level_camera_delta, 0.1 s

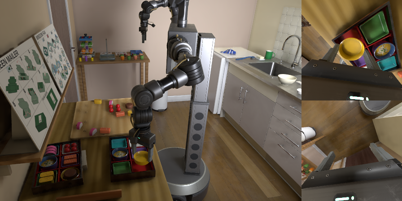R -51 405 2069, 0 100 0, -11 0 -99, 110. L -27 664 817, 0 100 0, -83 0 56, 76. Base. Camera 753, 1 43 90, 100 -2 0

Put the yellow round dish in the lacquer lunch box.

R500500500 L500508500500500500497 B500500500
